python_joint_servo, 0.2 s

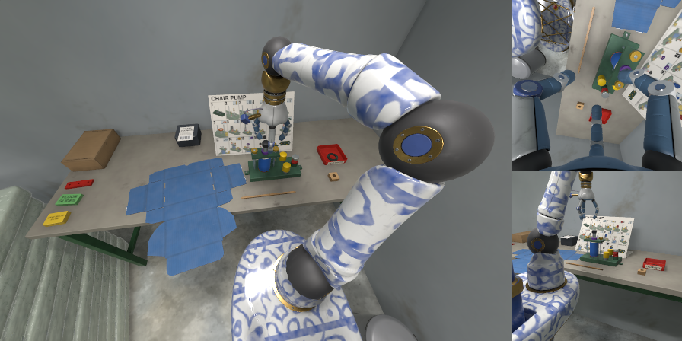R joints -110 -20 -90 96 -20 84 36, 443 12 286, 1 -1 -100, 97 -24 1, 69, tips 0 -43 146, 37 21 146, -37 21 146. Torso joints 480. Base. Head -10 51. Camera 15 138 679, 61 -11 -78, -17 -99 0
arm.servo_j([-1.916, -0.344, -1.577, 1.680, -0.355, 1.458, 0.620])
arm.gripper.move(0.069)
arm.move_thumb(0.000, -0.043, 0.146)
arm.move_index(0.037, 0.021, 0.146)
arm.move_middle(-0.037, 0.021, 0.146)
torso.move(0.480)
base.move(0.000, 0.000, 0.000)
head.move(-0.171, 0.897)

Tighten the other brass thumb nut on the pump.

arm.servo_j([-1.744, -0.332, -1.363, 1.734, -0.334, 1.475, 0.498])
arm.move_middle(-0.037, 0.022, 0.146)
head.move(-0.173, 0.894)
